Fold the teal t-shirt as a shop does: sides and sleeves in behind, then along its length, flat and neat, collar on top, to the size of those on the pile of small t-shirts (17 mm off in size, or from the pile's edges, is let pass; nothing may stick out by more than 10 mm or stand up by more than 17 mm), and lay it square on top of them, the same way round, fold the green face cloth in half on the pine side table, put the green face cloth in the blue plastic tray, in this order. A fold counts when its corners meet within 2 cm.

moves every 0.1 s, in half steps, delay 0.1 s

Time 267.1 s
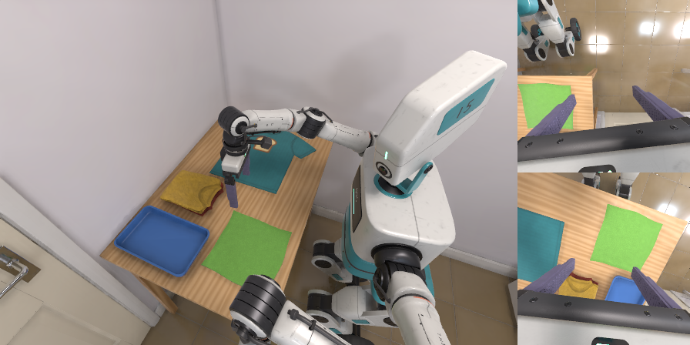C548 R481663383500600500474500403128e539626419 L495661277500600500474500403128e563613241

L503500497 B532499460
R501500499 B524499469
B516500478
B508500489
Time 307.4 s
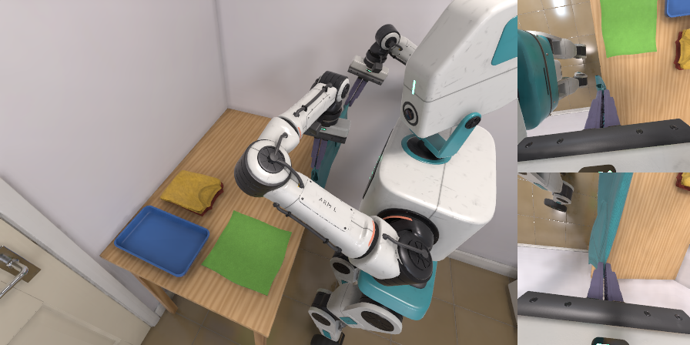C548 R587644475479597509410477537004e667617470 L542645388500600500408500538003e500582326

R453508520499500493500 L467506512
R456508517499500493500 L467508512
R459508517497500494500e457470513 L469510511
R460512519497500494500e462474512 L470512512
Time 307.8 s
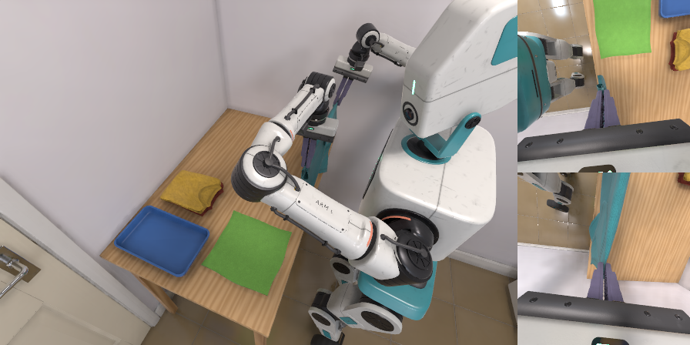C548 R577646479485599506409484538004e657611475 L535646391500600500408501538003e499584325

R461512518500500494500 L470514512
R461518515499500493500 L470518512
R461520515497500494500 L467520512
R463522516497500494500 L467522512
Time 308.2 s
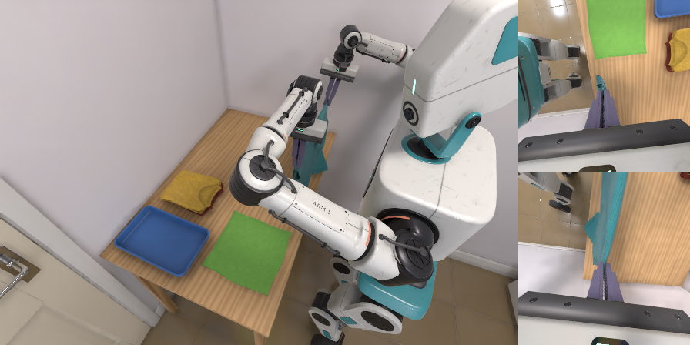C548 R569649482490599505408489538004e647606477 L529649393500600500408500538003e497587326

R463524516499500493500 L469524513e496510498
R461526515499500493500 L469526513
R461528515496500493500 L469526513501500501500
R463528516497500494500 L467528512
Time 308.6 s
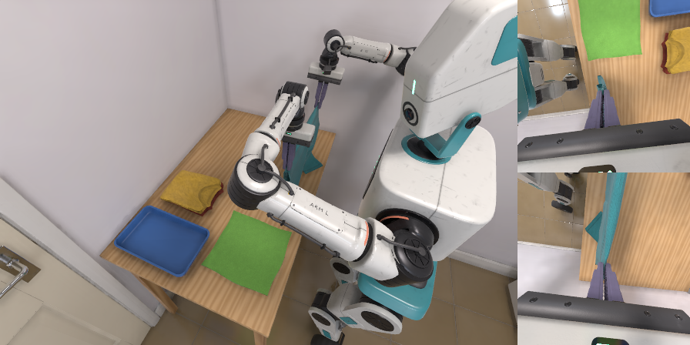C548 R560655486496600502408496538004e637604479 L521655396500600500408500538003e496590326

R463528516499500493500 L467530512
R464528515 L467530515
R463532516 L467532515
R463536516 L466534513
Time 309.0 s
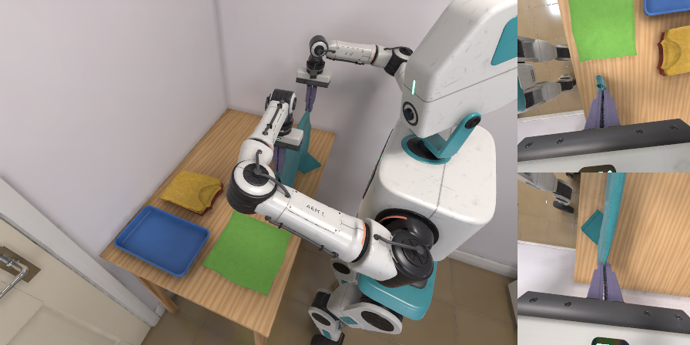C548 R552662490500600500408500538004e626604480 L513662399500600500408500538003e495595327

R461536515 L464538515
R461538515e463500496 L461538515
R463540516e463504496 L464538515
R466536516 L469536513
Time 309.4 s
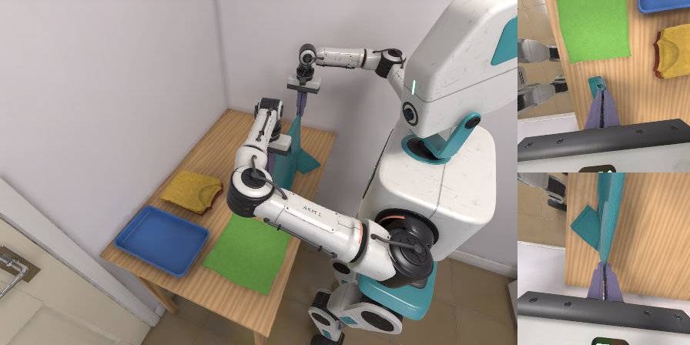C548 R543670493500600500408500538004e618605479 L505670403500600500408500538003e494600328

R469534513 L470536512
R473528512 L474530511
R479524509 L479524509
R489514505 L487512504
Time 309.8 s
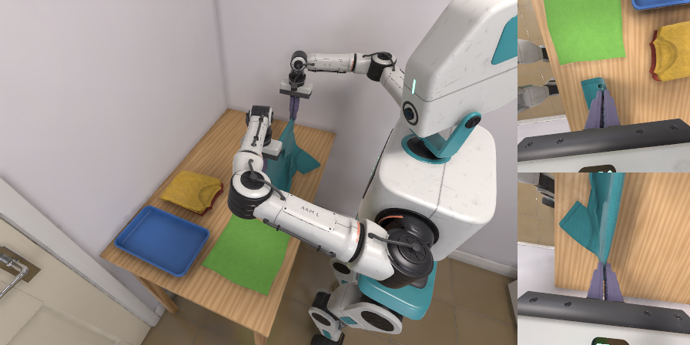C548 R537677496500600500408500538004e610608478 L499677405500600500408500538003e494605330

R496504501 L496504501
hold
hold
hold
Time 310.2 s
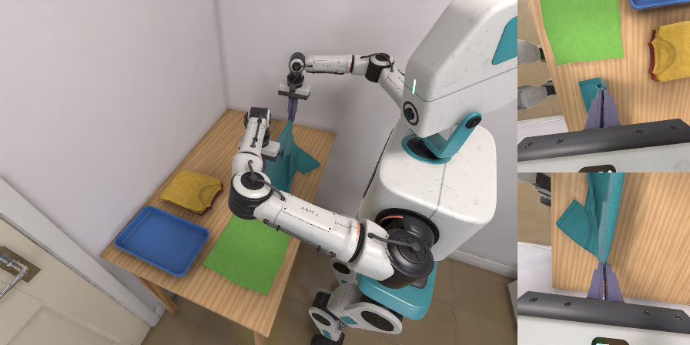C548 R536678496500600501408500538004e609608478 L498678406500600500408500538003e494606331

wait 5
R503500500 L501500499
R507500499 L506500500 B502500501
R511500497499502499500 L510500499e501492499 B505500502
R514500495 L513500496 B507500504
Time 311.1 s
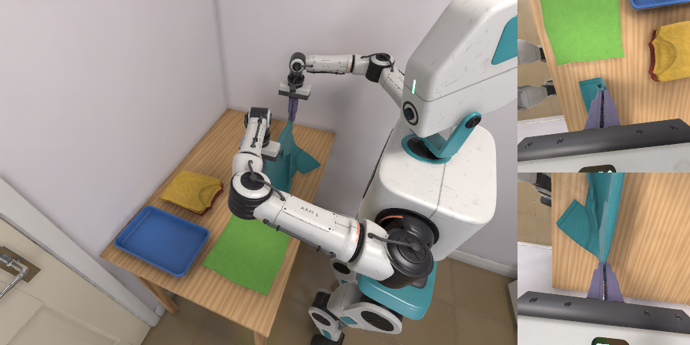C548 R536678496500600501408499538004e609608478 L499678406500600500408500538003e493606331

R519500493 L516500493499502499500 B509500506
R526500492 L521500493 B511500507
R531500492500502500500 L526500495500502500500 B512500507
R537500492 L528500495500502500500 B513500508
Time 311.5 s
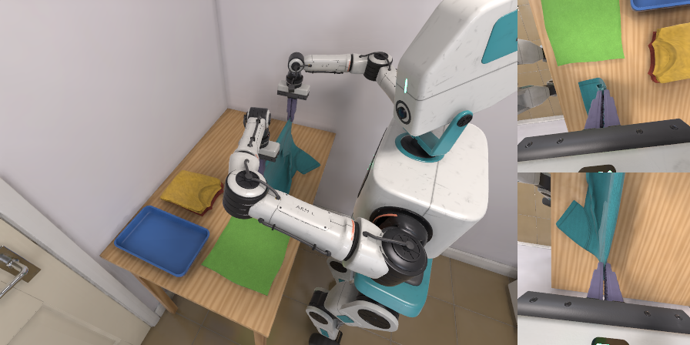C548 R535678496500600500407500538004e608609481 L498678405500600500407500538003e490605331

R541500491499504499500 L531500495500502500500 B514500509
R543500492 L531500495499504499500 B515500510
R544500494499504499500 L533500497499504499500 B516500510
R544500494 L534500498500504500500 B515500509
